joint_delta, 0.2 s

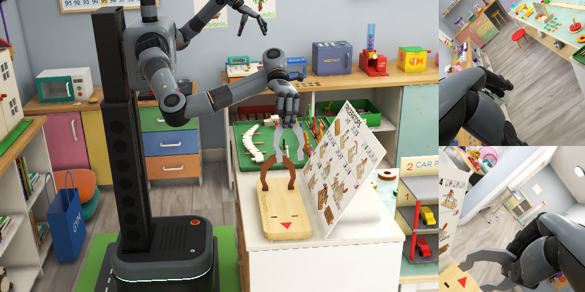R joints 18 60 -4 96 0 -106 67, 510 -617 286, -11 -40 -91, 23 -90 37, 0, tips 17 37 123, 24 54 124, 6 52 125, -14 43 56. L joints 4 67 27 132 70 -97 30, 467 387 358, 0 0 -100, -100 0 0, 96, tips 17 13 122, 29 -106 123, 6 -107 125, -18 -107 121. Torso joints 635. Base. Camera 344 -1961 814, -2 92 -40, 100 0 -6

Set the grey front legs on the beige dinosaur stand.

R484514509446499527527500t504527487i499486494m500486491r500500500 L500500499500500500500500 B500500500
